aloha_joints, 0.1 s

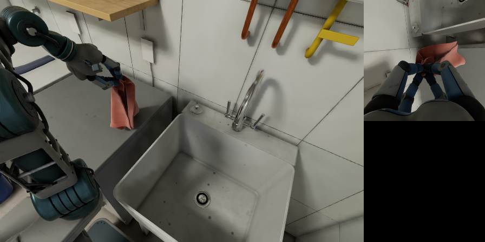R joints 1 -66 -6 100 76 50 -137, 552 138 582, 60 -18 -78, -43 75 -50, 8, tips 0 -14 158, 14 0 158, 0 14 157, -15 0 158. Torso joints 541. Camera 213 -312 959, 59 30 -75, 51 -86 6
[0.018, -1.143, -0.098, 1.743, 1.323, 0.879, -2.387, 0.05, 0.000, -0.014, 0.158, 0.014, 0.000, 0.158, 0.000, 0.014, 0.157, -0.015, 0.000, 0.158, 0.541]

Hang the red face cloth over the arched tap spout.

[-0.066, -1.067, -0.185, 1.776, 1.456, 0.739, -2.467, 0.00, 0.000, 0.013, 0.141, -0.023, 0.000, 0.130, 0.000, -0.022, 0.130, 0.024, 0.000, 0.129, 0.541]
